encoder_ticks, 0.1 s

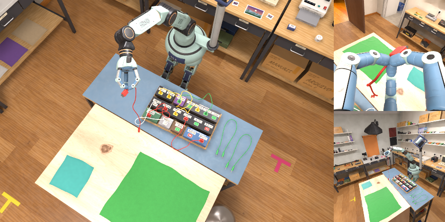R joints 5 23 41 52 53 56, 712 99 598, 77 56 -30, 49 -82 -29, 0, tips 0 -6 133, 8 4 129, -5 7 134. Torso joints 255. Base. Camera 1081 503 1626, -34 -18 -92, -52 85 2
2107,2315,2509,2644,2654,2683,0,0,-6,133,8,4,129,-5,7,134,255,0,0,2048

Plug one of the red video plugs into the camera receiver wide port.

2108,2316,2507,2647,2657,2681,0,0,4,125,2,1,124,8,-5,122,255,0,0,2048
